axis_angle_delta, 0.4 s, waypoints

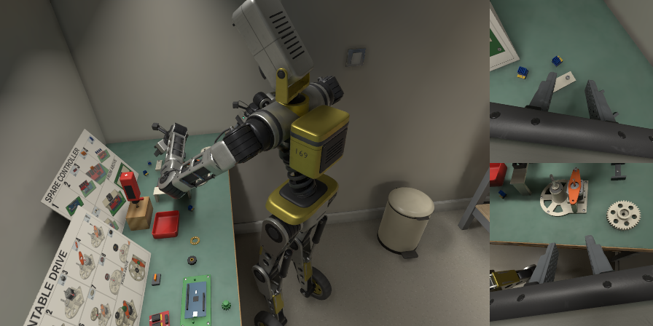R 376 -26 137, 28 62 -73, 91 -42 -1, 42. L 615 206 88, 69 13 -71, 18 -98 0, 44. Base. Camera -508 727 902, 58 -53 -61, -71 -70 -6

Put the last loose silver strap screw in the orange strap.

right position: 0.0 0.0 0.0
left position: 0.6 0.1 -1.4; rotation: -0.02 -0.03 1.00 2.0
base: 0.0 0.0 0.0
